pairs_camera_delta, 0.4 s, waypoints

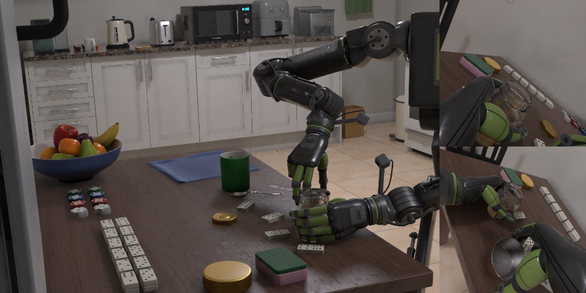R 219 110 1448, 5 97 24, -59 22 -78, 94, tips 15 -8 124, 23 102 125, 6 101 126, -10 40 65, -21 39 59. L 174 145 1324, -87 12 48, 47 -10 87, 43, tips 15 -12 126, 21 -75 124, 4 -66 126, -12 -72 122, -27 -79 109. Camera 507, -4 -97 -24

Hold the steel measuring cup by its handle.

R: position x=-62 y=-21 z=+42 rotation rx=+0.0 ry=+0.4 rz=+0.1 grip=+1 thumb thumb_x=+0 thumb_y=-1 thumb_z=+0 index index_x=+0 index_y=+0 index_z=+0 middle middle_x=+0 middle_y=+1 middle_z=+0 ring ring_x=+0 ring_y=+0 ring_z=+0 little little_x=+0 little_y=+1 little_z=-1 | L: position x=+0 y=+0 z=+0 rotation rx=+0.2 ry=+0.0 rz=-0.1 grip=-15 thumb thumb_x=+0 thumb_y=-33 thumb_z=-4 index index_x=-1 index_y=+17 index_z=-2 middle middle_x=+0 middle_y=+8 middle_z=-3 ring ring_x=+1 ring_y=+6 ring_z=-2 little little_x=+2 little_y=+6 little_z=+0
